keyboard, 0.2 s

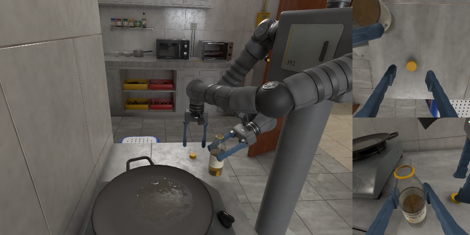R 174 457 688, -85 42 -32, -35 0 94, 52. L 98 489 805, 0 100 0, -100 0 7, 70. Camera 569, 1 41 91, 100 -3 0

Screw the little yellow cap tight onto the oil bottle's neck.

R> x5 L> f1
